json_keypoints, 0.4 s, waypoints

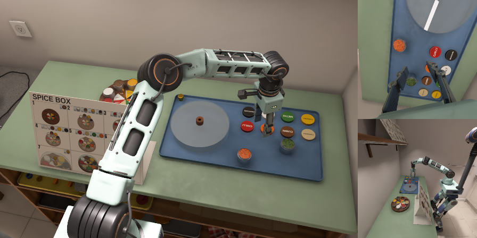R 548 -349 128, 1 -3 -100, 89 45 -1, 60. Base. Camera -165 -257 1043, 59 18 -79, 22 -97 -6
{"arm": {"points": [547.4, -345.2, 247.7, 512.2, -367.2, 128.1, 583.9, -330.7, 127.4]}, "base": [0.0, 0.0, 0.000]}

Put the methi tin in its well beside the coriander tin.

{"arm": {"points": [542.0, -448.5, 213.3, 508.9, -473.7, 93.8, 574.0, -426.4, 92.9]}, "base": [0.0, 0.2, 0.000]}
